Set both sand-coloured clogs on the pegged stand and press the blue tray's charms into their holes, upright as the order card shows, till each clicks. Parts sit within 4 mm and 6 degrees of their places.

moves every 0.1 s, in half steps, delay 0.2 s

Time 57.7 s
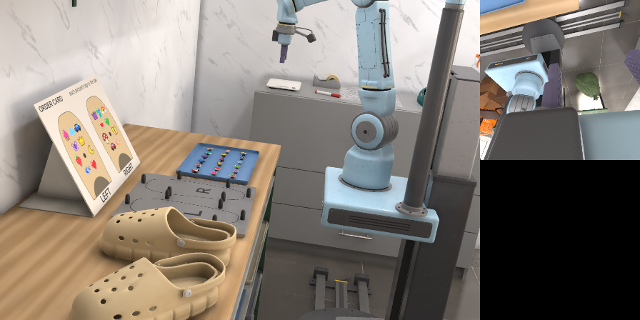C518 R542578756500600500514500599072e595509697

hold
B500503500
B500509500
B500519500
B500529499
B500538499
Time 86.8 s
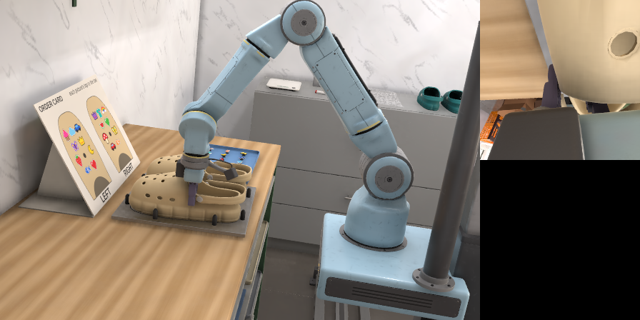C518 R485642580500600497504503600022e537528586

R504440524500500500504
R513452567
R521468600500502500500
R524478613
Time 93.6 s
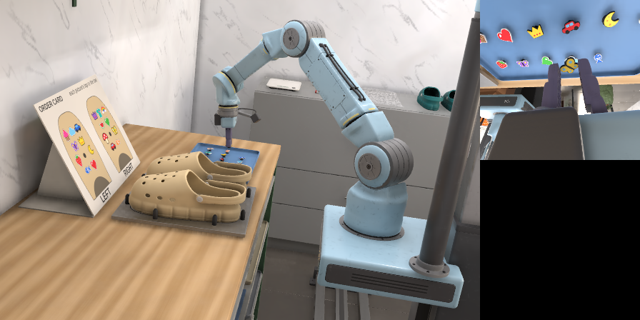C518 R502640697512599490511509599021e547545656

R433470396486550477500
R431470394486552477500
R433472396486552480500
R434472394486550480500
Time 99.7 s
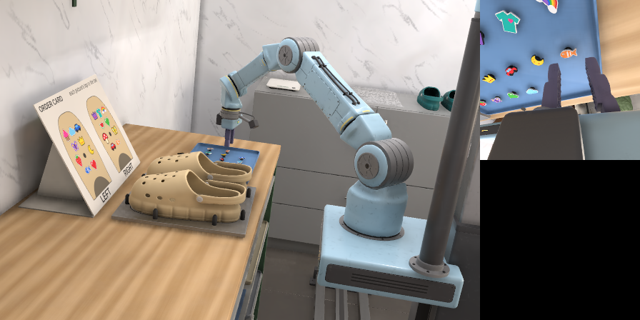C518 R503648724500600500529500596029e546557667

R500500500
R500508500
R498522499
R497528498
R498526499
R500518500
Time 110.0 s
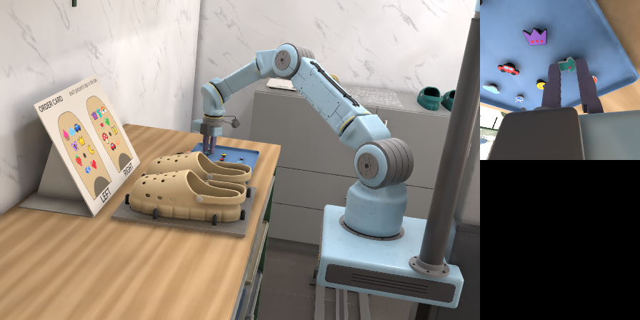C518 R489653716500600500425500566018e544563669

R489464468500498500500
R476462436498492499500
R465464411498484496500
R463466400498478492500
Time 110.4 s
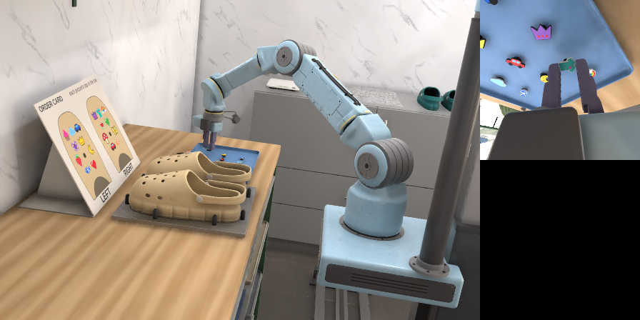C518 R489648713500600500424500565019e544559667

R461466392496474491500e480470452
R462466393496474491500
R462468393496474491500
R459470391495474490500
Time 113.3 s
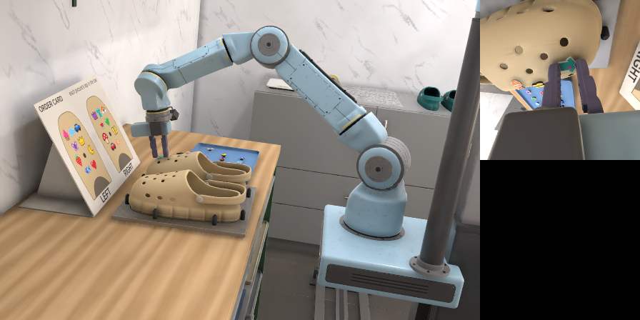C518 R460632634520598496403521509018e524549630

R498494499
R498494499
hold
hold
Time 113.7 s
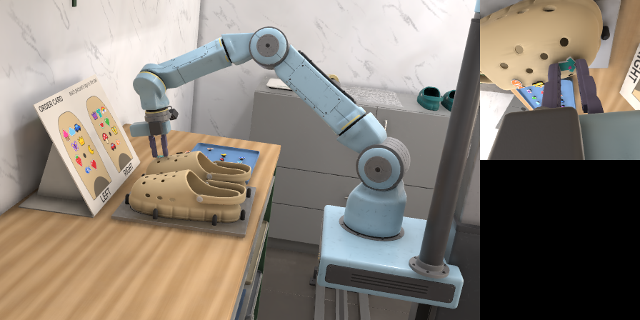C518 R460631634522597496403522509018e524550630

hold
R502500501
R503500502
hold
R503500499500502500510
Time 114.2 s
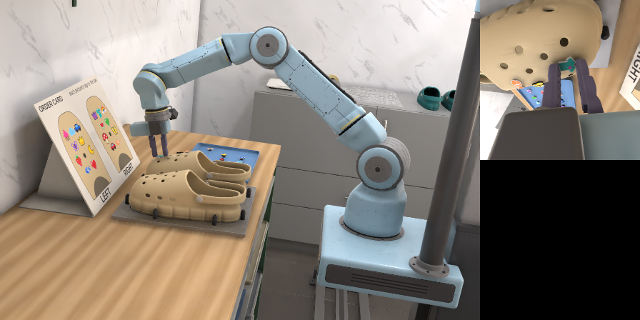C518 R460631634522597496403522509018e524550630

R501500498500500500504
R500498500
R497486501
R500474507500502500505
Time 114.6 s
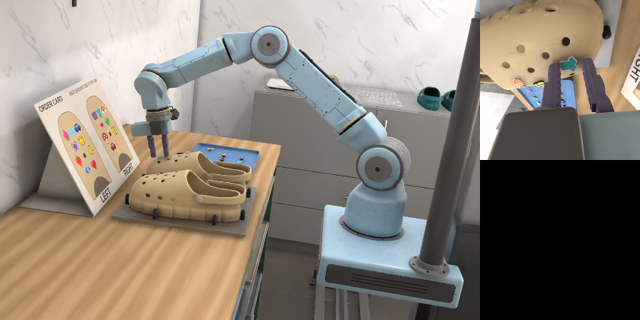C518 R461631634521598496403522509028e525549630

R510474530500506500500
R522484560502512501500
R533498588504526505500
R540506604506540509500
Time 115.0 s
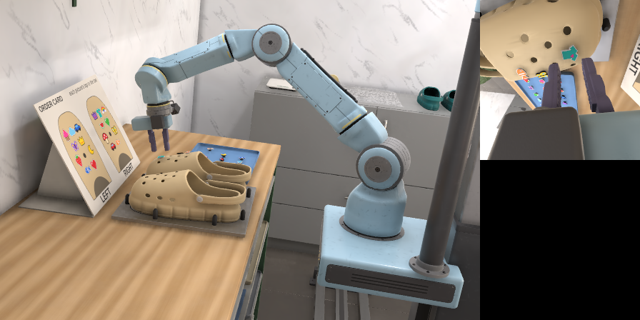C518 R461627637521598495403522511028e526548631

R541514609506546509500
R539520608506546509500
R539528608508548510500
R540532607508548510500
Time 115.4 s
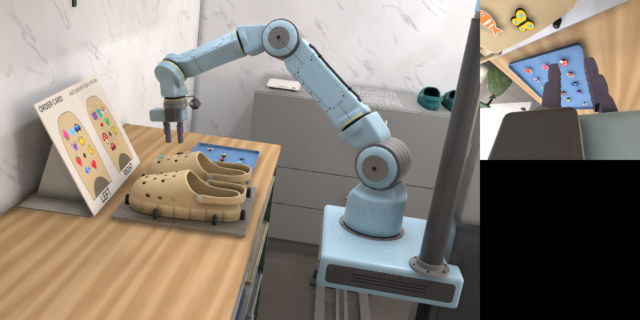C518 R469628658515599494408516537027e533545639

R540538607508548510500
R539542606508548510500
R537544600506544509500
R536548595506540509500
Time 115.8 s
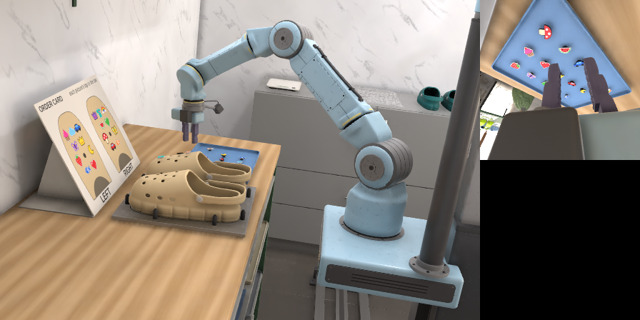C518 R478635681506600496427507568027e539546649

R528546573504526505500
R517536545502512504500
R507520523
hold
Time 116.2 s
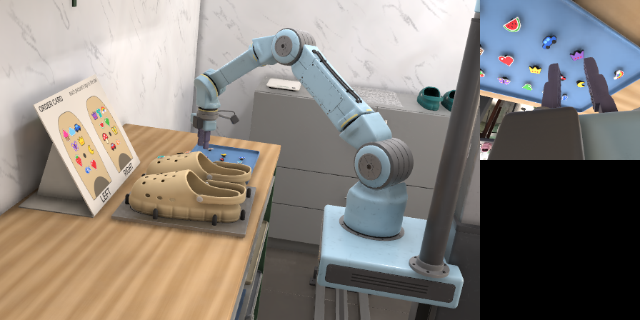C518 R486645700501600499448501586027e541552658

hold
hold
R502514497
R503528495
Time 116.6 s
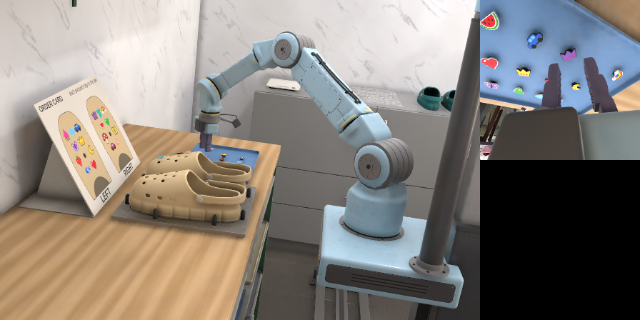C518 R486647703499600500450500587027e542554660

R502530497
R500522500
R499512502
R498504503501500498473
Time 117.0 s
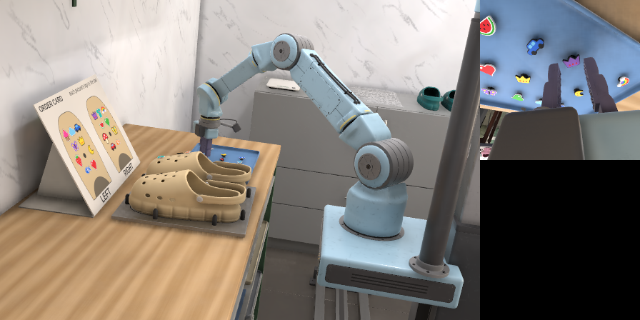C518 R487652703500600500450500587027e541556661

hold
hold
hold
hold
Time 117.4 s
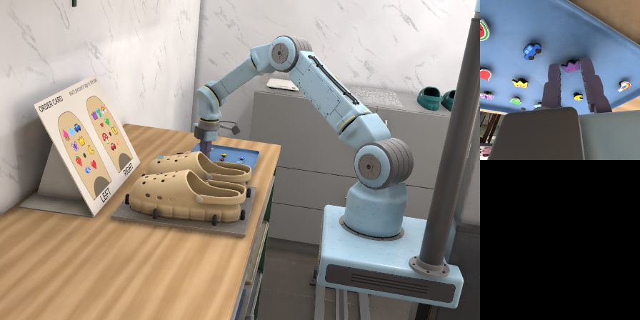C518 R487653703500600500450500587021e540557661

hold
R500498500
R500484500
R499468495
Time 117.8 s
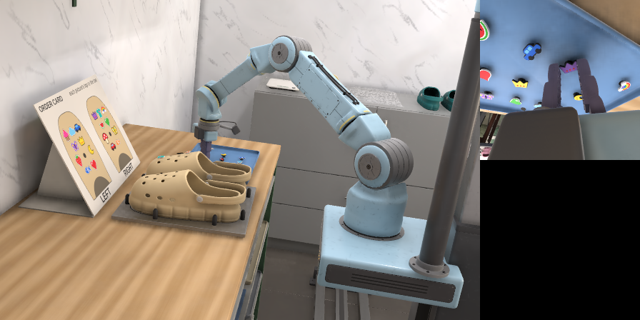C518 R487653703500600500450500587020e540557661

R489454472503502499500
R478450444505508499500
R467446419512518496500
R463444407518526494500
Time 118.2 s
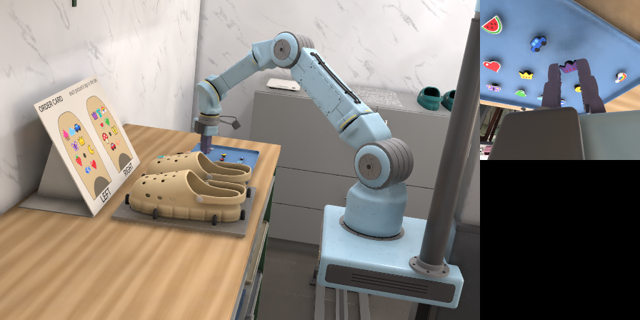C518 R486647701500600501450499587020e541553658

R460446401522530495500
R460448401523530493500
R459456398523530493500e470480404
R457464394523532493500
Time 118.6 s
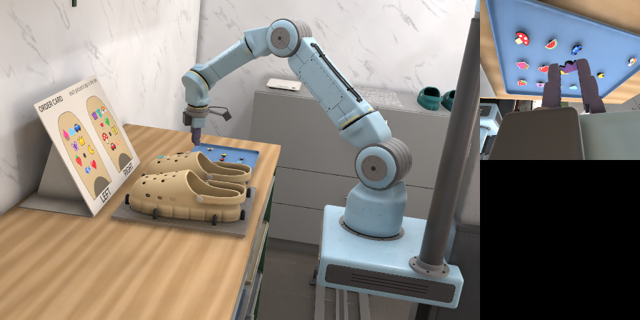C518 R478636682505599513466490594020e536542639

R458474392522532495500
R456482388522532495500
R457492387523532493500
R458500392521530492500
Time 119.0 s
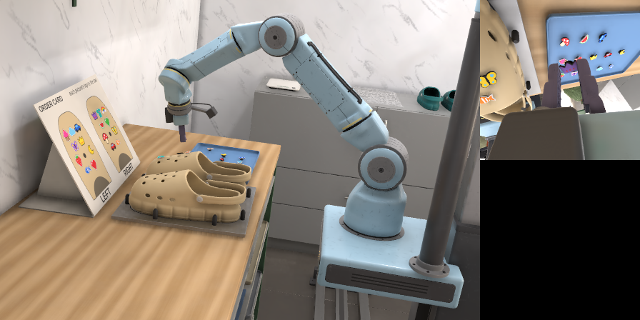C518 R469627660514595527488475596020e529540619

R462504402519526493500
R467508412515522495500
R472510427511514497500
R480512445505508499500
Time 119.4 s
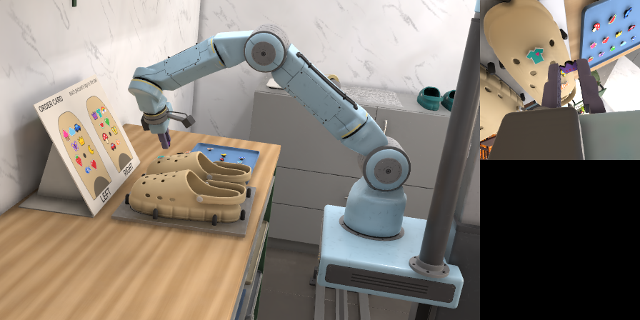C518 R460626636526589537507460591020e520547600

R488512467
R494512482
R498506492
R499502497500500500500
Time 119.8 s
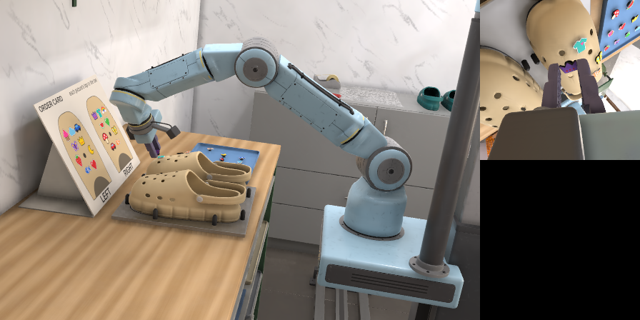C518 R455629624530587540513455588020e515554592

hold
hold
R503514507503502499500
R506528513
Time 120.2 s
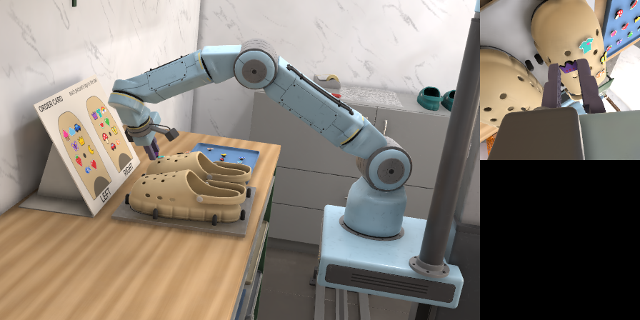C518 R455630623530587540513455588020e515554592

R508530514503502499500
R507522511
R506518509
R506516509
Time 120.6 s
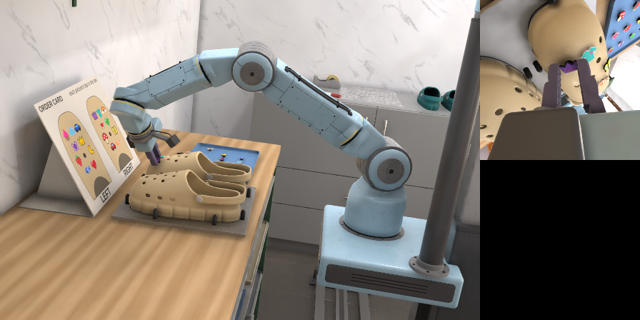C518 R456635625531586541514453587020e514556592

R506516509
R505514508
R501504503
R497494498
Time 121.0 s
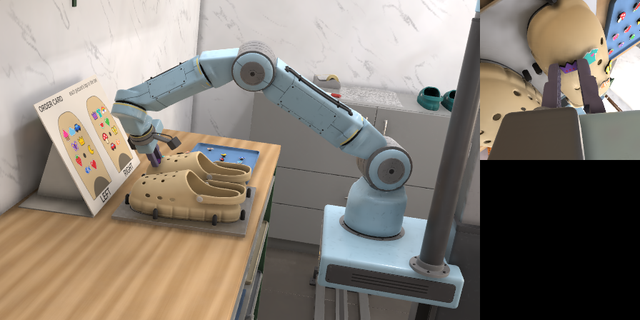C518 R457635626530586542514453587020e514556592

R498492496
hold
hold
hold
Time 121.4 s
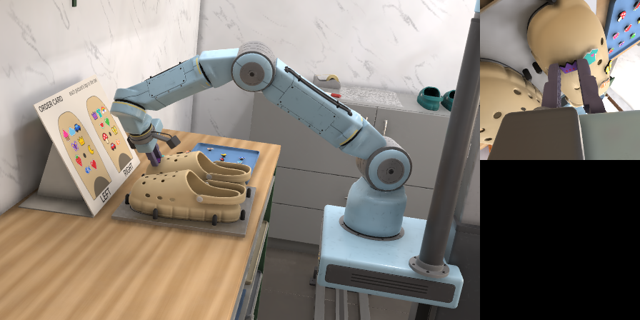C518 R457635625531586541515453587020e514556593

R498500499
R498500499500498500500
hold
R500500500500500500510
R498500499500500500505
hold
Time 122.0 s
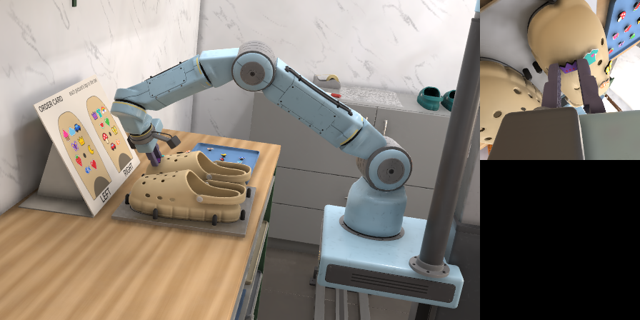C518 R457635625531586541514453587020e514556592

R500500500
R501500498
R495490492
R492476490500500500494
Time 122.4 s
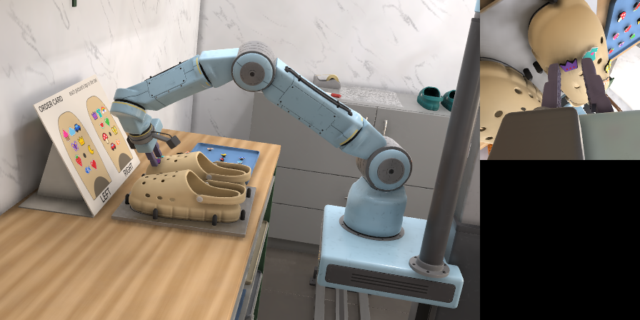C518 R456635625531586541514453587025e514556592

R500468512500506500500
R509464543499514502500
R521470576494534506500
R531480594492556509500
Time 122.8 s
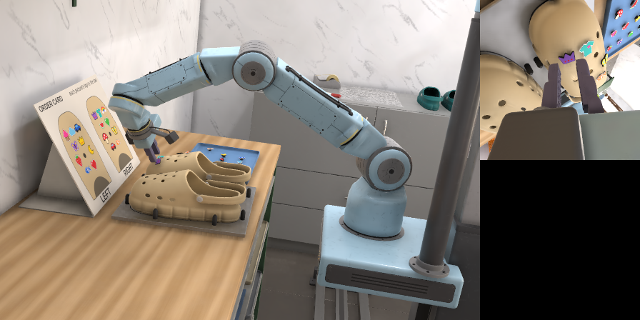C518 R456630625531586541516453587019e514555592

R534490601491568511500
R532494597492572514500
R532498597493574515500
R530500596495574516500
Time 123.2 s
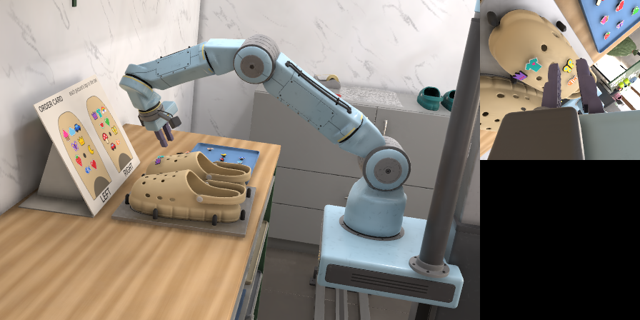C518 R461626643538590524549459577019e515554606

R529506598497576517500
R530510600500576516500
R529516598502574515500
R528520599506574518500
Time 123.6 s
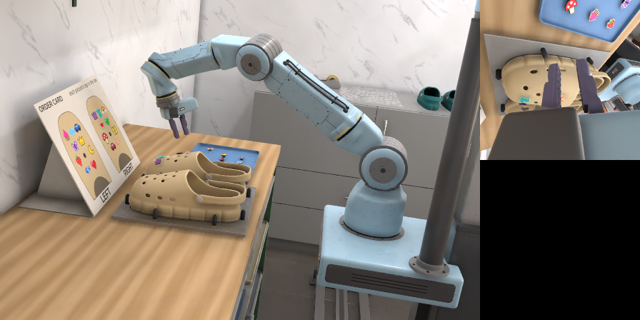C518 R468626664533594499587470538019e518555623

R528522599507574516500
R528524599509576512500
R525530597512574512500
R527532598514574511500
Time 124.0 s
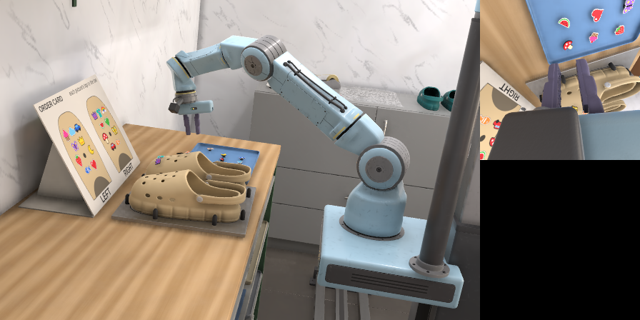C518 R475630686518598488597480484019e522558637

R527536598515574509500
R527538601516574508500
R528540599513564506500
R529542598512554503500
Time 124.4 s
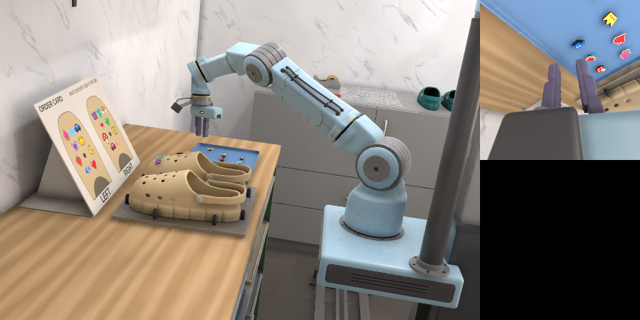C518 R481637707504600492573491433019e524564647

R525542578509534501500
R517534553504516500500
R508518526
hold
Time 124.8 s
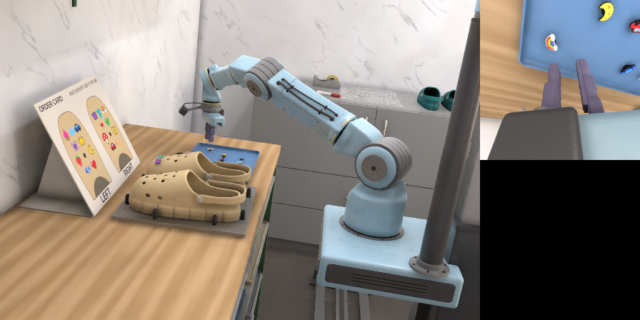C518 R487645727500600499542499409019e525576658

hold
R500500500
R499502502
R496514502500498500500
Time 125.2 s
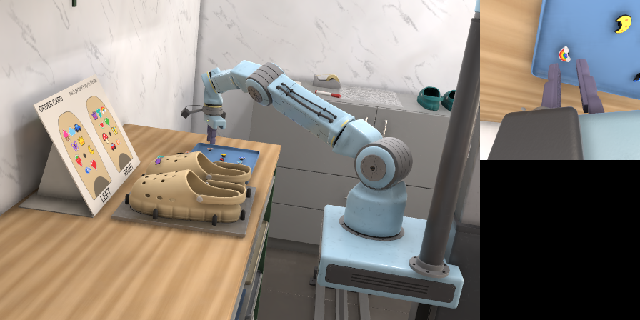C518 R488648730500600500540500408019e526579661

R495526504500496500500
R498528503500496500500
R499522502
R501512498
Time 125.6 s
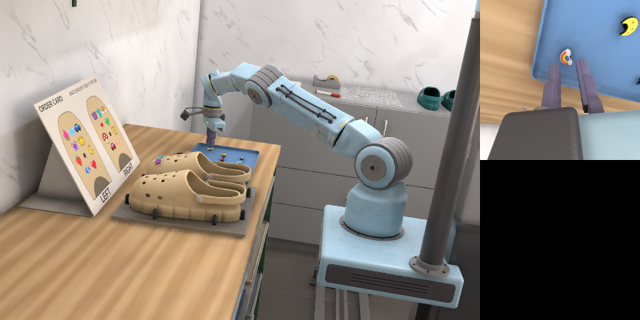C518 R487651731500600500541500409019e526581662

R501504498500500500481
hold
hold
hold
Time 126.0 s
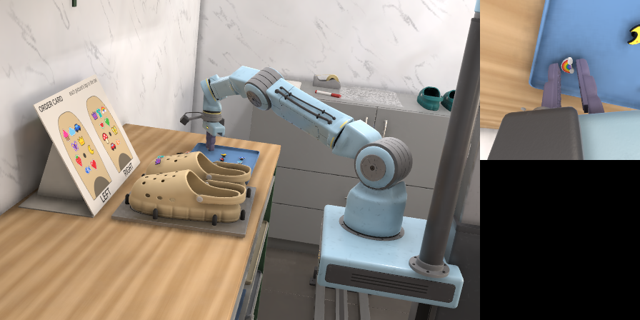C518 R487654731500600500542500409018e526583662

hold
hold
R500498500
R500486500
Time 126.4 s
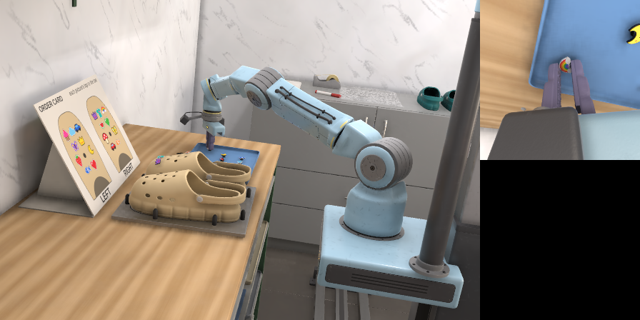C518 R487653731500600500542500409013e526582662

R497470493
R488464467497496501500
R474466435493488500500
R465470408484478500500
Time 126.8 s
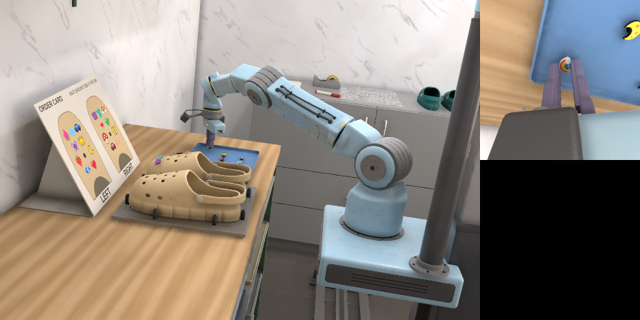C518 R487650731500600500542500409013e526581661

R460470393475468499500
R459472386471462498500
R458474385468460499500
R458476385468460499500
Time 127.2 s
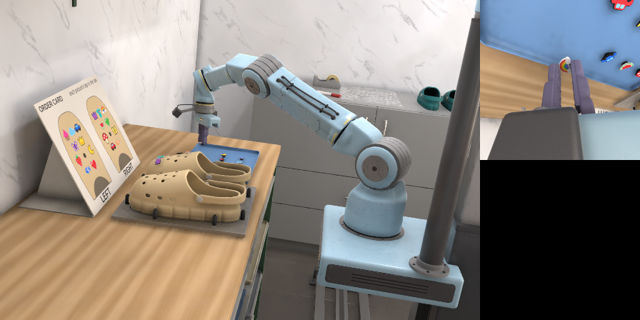C518 R481644716500600491552493415013e523571652

R458476385468460499500
R459474386469462500500
R459476386469462500500
R460476384469460500500
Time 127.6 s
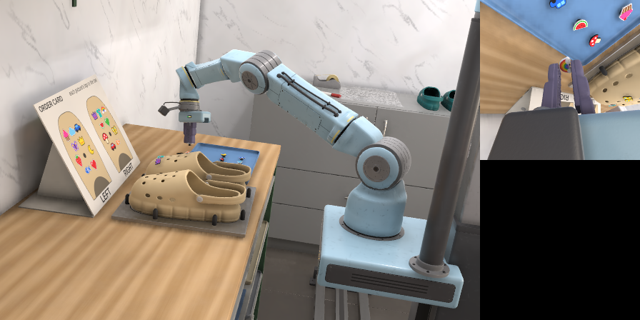C518 R471638688507594468577474441013e521569646

R461478387469460500500
R466480399472466499500
R472486415478474498500
R479490431487484499500
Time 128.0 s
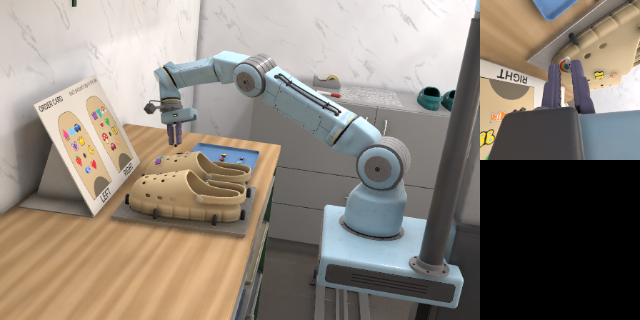C518 R462632663519585452590465473013e516571641

R482494445493490500500
R488498462
R495502478
hold
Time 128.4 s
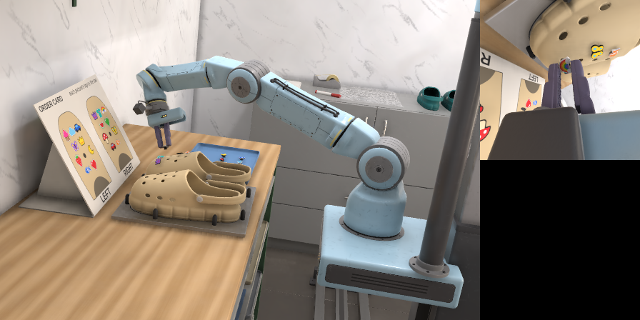C518 R457630648527579446592462490013e513574636

R499500497
hold
hold
R502512492498502503500
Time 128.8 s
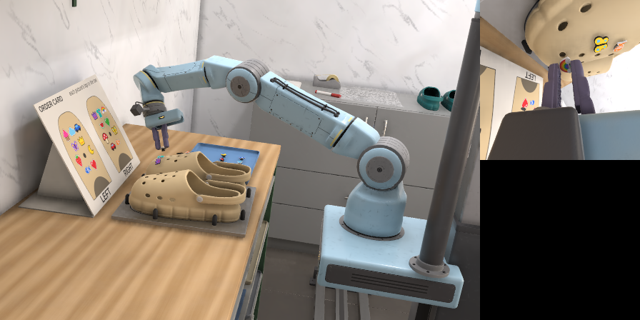C518 R456630645527579445592462490013e513573634

R503524483
R504524482499502502500
R506518487
R506516490
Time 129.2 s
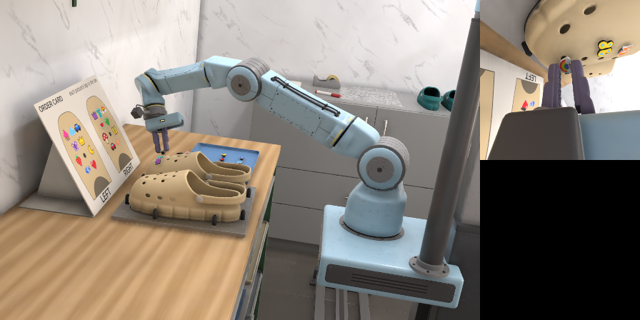C518 R457633643525579444593463490013e513572633

R505518489
R505520489
R505516491
R503508499
